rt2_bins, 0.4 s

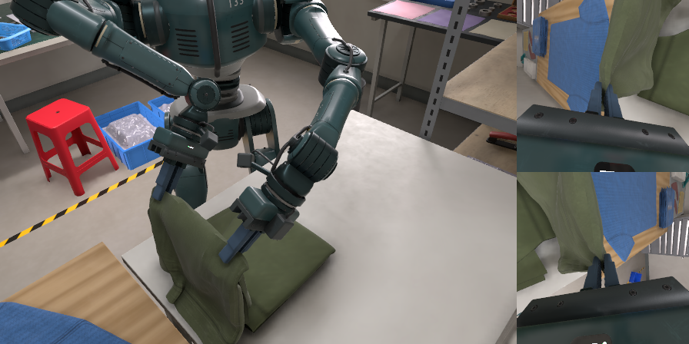R 482 -158 1021, 47 -51 -72, 40 -61 69, 7. L 657 -48 1019, 17 -69 -70, -38 61 -69, 7. Base. Camera 1069 -60 1525, -76 12 -63, 19 98 -4

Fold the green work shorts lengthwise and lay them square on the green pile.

0 117 145 115 128 128 128 239 116 145 115 128 128 128 240 128 128 128
